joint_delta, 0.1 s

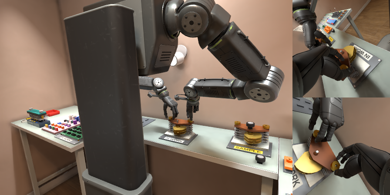R joints 30 40 -72 116 9 -65 56, 411 -74 113, 1 0 -100, 94 35 0, 24, tips 9 20 105, 23 57 105, 5 57 106, -8 34 55, -19 34 48. L joints 46 33 -77 90 86 -56 -62, 414 43 104, 1 0 -100, 26 97 1, 26, tips 26 -22 103, 20 -65 106, 4 -57 104, -9 -35 48, -18 -34 44. Torso joints 881. Base. Camera -467 -364 425, 83 53 -20, 52 -85 -8

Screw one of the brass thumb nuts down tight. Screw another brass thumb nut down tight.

R497502500512496491502517t502492499i499509500m500509499r500500501l500500500 L506535510561477508578513t489508502i500499500m502491501r500500504l500502503 B500500500
